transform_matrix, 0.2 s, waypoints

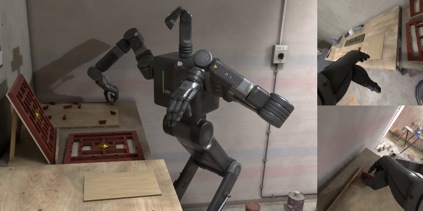R -27 -602 885, -11 -21 -97, -89 46 0, 11, tips 15 27 125, 15 65 126, 7 43 74, -10 40 66, -21 39 60. L 336 254 1081, 0 0 -100, -100 0 0, 96, tips 15 12 123, 21 -106 124, 4 -106 125, -13 -107 122, -28 -104 102. Base. Camera 1240 1021 1497, -69 -66 -30, -70 72 2
right matrix: -0.450 -0.886 -0.113 -0.027 -0.860 0.464 -0.213 -0.602 0.241 0.001 -0.970 0.885; gripper: 0.011; thumb: 0.015 0.027 0.125; index: 0.015 0.065 0.126; middle: 0.007 0.043 0.074; ring: -0.010 0.040 0.066; little: -0.021 0.039 0.060
left matrix: 0.000 -1.000 0.000 0.336 -1.000 0.000 0.001 0.254 -0.001 0.000 -1.000 1.081; gripper: 0.096; thumb: 0.015 0.012 0.123; index: 0.021 -0.106 0.124; middle: 0.004 -0.106 0.125; ring: -0.013 -0.107 0.122; little: -0.028 -0.104 0.102
base: 0.000 0.000 0.000

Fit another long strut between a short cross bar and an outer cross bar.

right matrix: -0.454 -0.884 -0.113 -0.026 -0.858 0.467 -0.213 -0.603 0.241 0.000 -0.971 0.876; gripper: 0.004; thumb: 0.015 0.033 0.125; index: 0.016 0.058 0.126; middle: 0.006 0.043 0.074; ring: -0.010 0.040 0.065
left matrix: 0.000 -1.000 -0.001 0.336 -1.000 0.000 0.001 0.253 -0.001 0.001 -1.000 1.082
